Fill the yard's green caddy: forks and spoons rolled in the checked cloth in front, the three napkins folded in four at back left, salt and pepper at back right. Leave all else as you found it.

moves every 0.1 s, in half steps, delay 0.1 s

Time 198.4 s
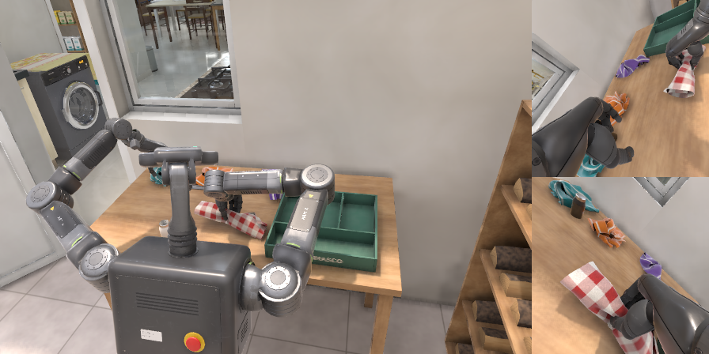C533 R454699508500600500514500599005t515529624i519549625m504549625r487554621l473549609e529647467 L395670540500600500416500445032t515486624i515421625m506456574r491460566l479461559e331652472

hold
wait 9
R500496498500500498500
R500492498500500496500
R502490498499500494500
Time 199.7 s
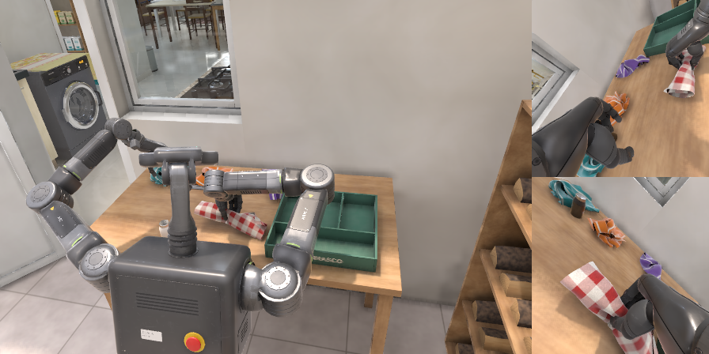C533 R454699508501600500514500599005t515529624i519549625m504549625r487554621l473549609e528647468 L395670540500600500416500445032t515486624i515421625m506456574r491460566l479461559e331652472

R502488498499502494500
R502488496499500494500
R500486496499500492500
R500486496499500490500
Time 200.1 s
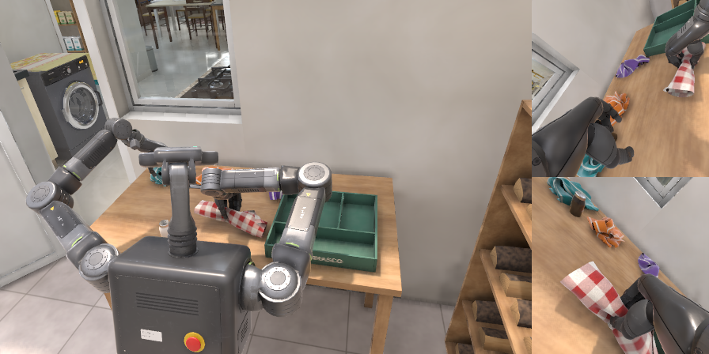C533 R454697508505600499515500599005t515529624i519549625m504549625r487554621l473549609e526645468 L395670540500600500416500445032t515486624i515421625m506456574r491460566l479461559e331652472

R500484496497500490500
R502484498497500490500
R502482498499500490500
R502484496499500488500e480480500
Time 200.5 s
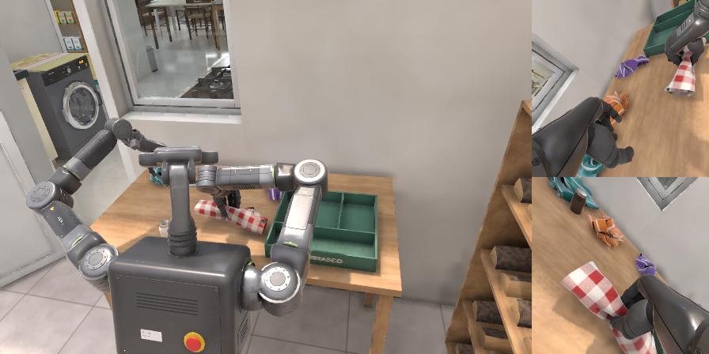C533 R454694507512599498515500599005t515529624i519549625m504549625r487554621l473549609e523642468 L395670540500600500416500445032t515486624i515421625m506456574r491460566l479461559e331652472

R500484496499500488500
R500482496499500488500
R500484496497500490500
R502482498
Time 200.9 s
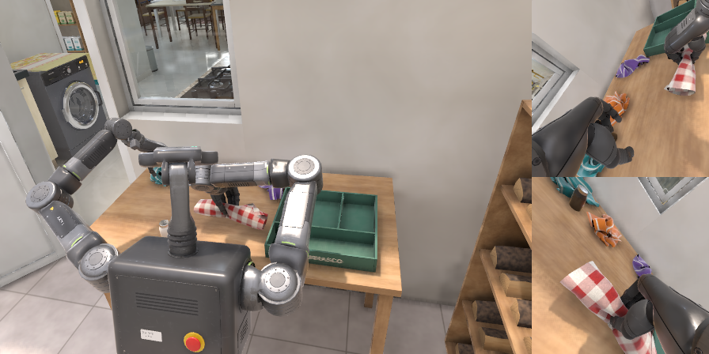C533 R454692507519598497515500599005t515529624i519549625m504549625r487554621l473549609e519639468 L395670540500600500416500445032t515486624i515421625m506456574r491460566l479461559e331652472

R502482498500500498500
R504482496
R504484496
R502486496
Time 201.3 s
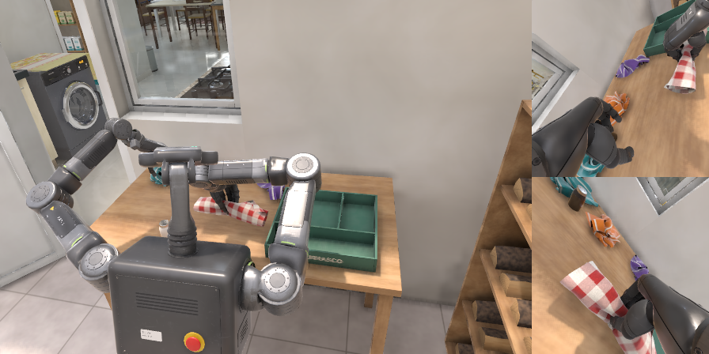C533 R455689507520598497515500599005t515529624i519549625m504549625r487554621l473549609e519638467 L395670540500600500416500445032t515486624i515421625m506456574r491460566l479461559e331652472

R502486498
R502486498
R502488498
R502490496
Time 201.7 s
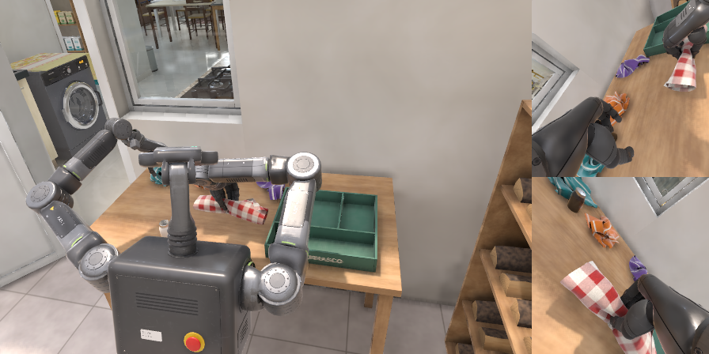C533 R455687507520598497515500599005t515529624i519549625m504549625r487554621l473549609e519637467 L395670540500600500416500445032t515486624i515421625m506456574r491460566l479461559e331652472

R502490496
hold
hold
hold
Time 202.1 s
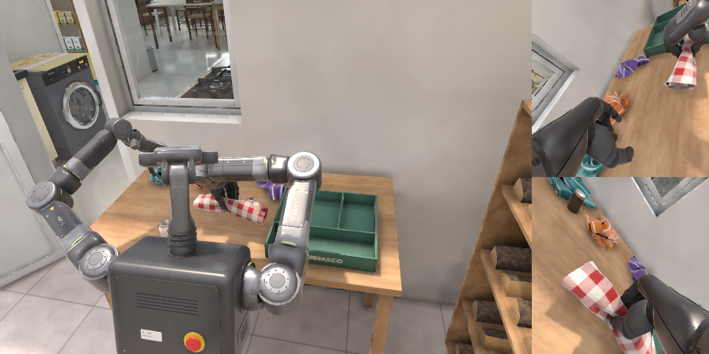C533 R455686507520598497515500599005t515529624i519549625m504549625r487554621l473549609e519636467 L395670540500600500416500445032t515486624i515421625m506456574r491460566l479461559e331652472

hold
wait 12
R508492495
R513486493
R521484488
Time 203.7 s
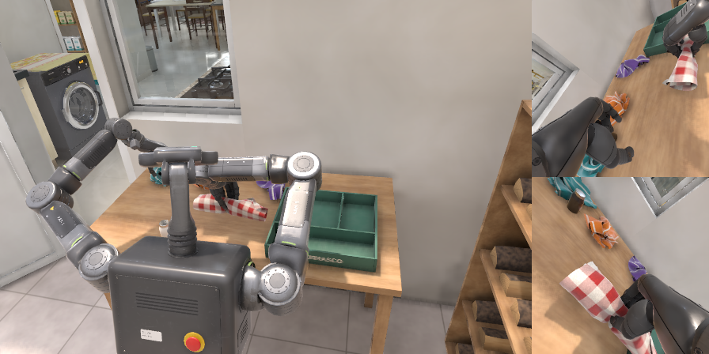C533 R455686506520598497515500599004t515530624i519549625m504549625r487554621l473549609e520636466 L395670540500600500416500445032t515486624i515421625m506456574r491460566l479461559e331652472

R525484484498500500500t501518495
R531486481
R533484481498498500500
R539486481498498500500e537492481
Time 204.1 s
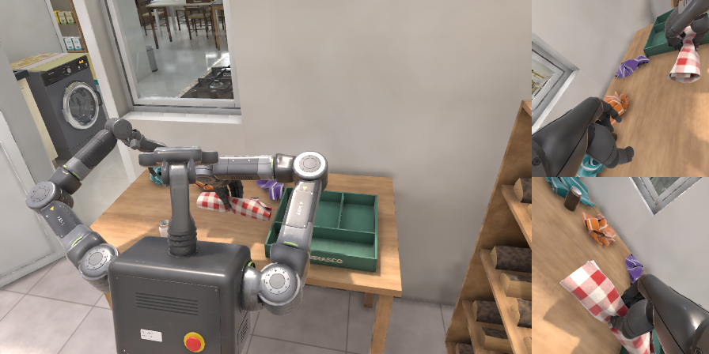C533 R459683504520598496515501599004t515530624i519549625m504549625r487554621l473549609e524635465 L395670540500600500416500445032t515486624i515421625m506456574r491460566l479461559e331652472

R540486479
R544488476496500500500
R544490474
R548492474496500500500
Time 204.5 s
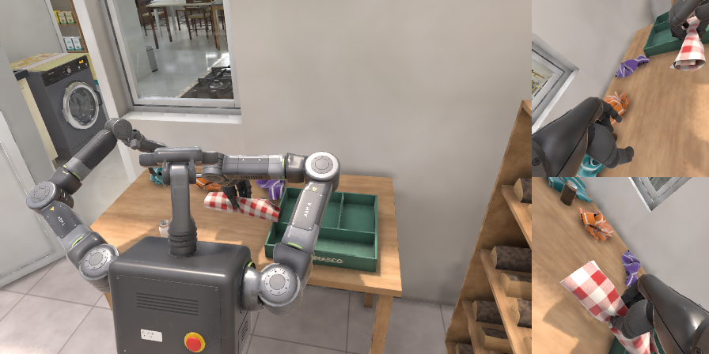C533 R468681500520598495514502599004t515530624i519549625m504549625r487554621l473549609e534634460 L395670540500600500416500445032t515486624i515421625m506456574r491460566l479461559e331652472

R550492472
R554492471496498502500
R554492469
R556494469
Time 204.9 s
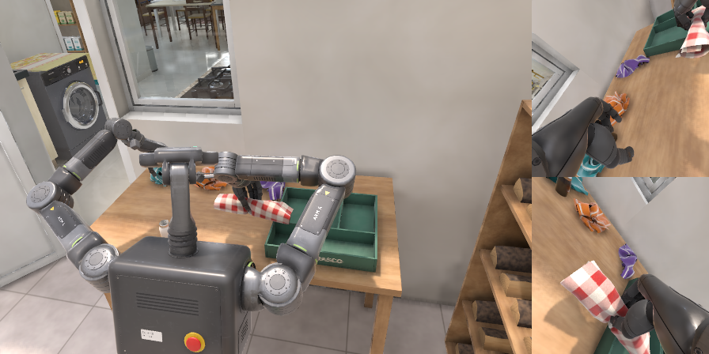C533 R477680495519598493513504599004t515530624i519549625m504549625r487554621l473549609e544636454 L395670540500600500416500445032t515486624i515421625m506456574r491460566l479461559e331652472

R556496469496500500500e551506462
R558496469e551506458
R558496469496498500500e550510456
R558498469496498500500e552518455
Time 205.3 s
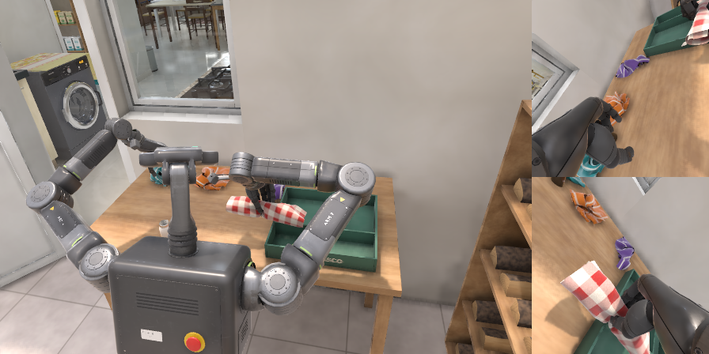C533 R488680489518598492513506599004t515530624i519549625m504549625r487554621l473549609e554637446 L395670540500600500416500445032t515486624i515421625m506456574r491460566l479461559e331652472

R558500471e548518454
R558500469496500500500e550518450
R558502469e546522450
R556500471496500500500e544520448
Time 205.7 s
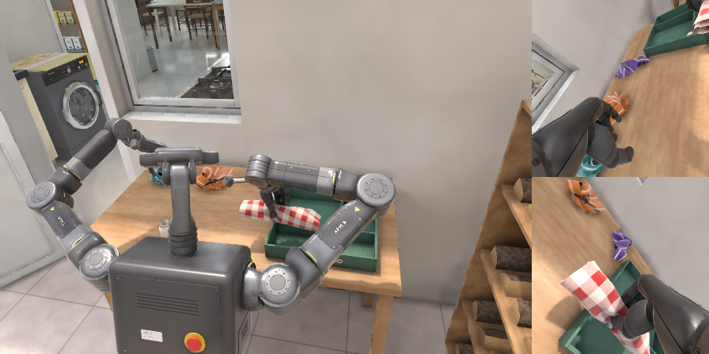C533 R498680485518598490512508599004t515530624i519549625m504549625r487554621l473549609e561640439 L395670540500600500416500445032t515486624i515421625m506456574r491460566l479461559e331652472

R556504471496498500500
R554504471
R552506472498498500500
R550506474498500500500
